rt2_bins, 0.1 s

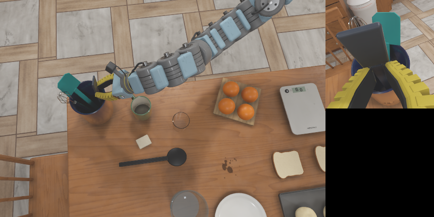R 669 -521 224, 21 -81 -55, -97 -26 1, 15. Base. Camera 902 -225 1003, -29 -8 -95, -29 96 1

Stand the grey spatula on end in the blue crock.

0 128 128 120 128 128 128 223 128 128 128
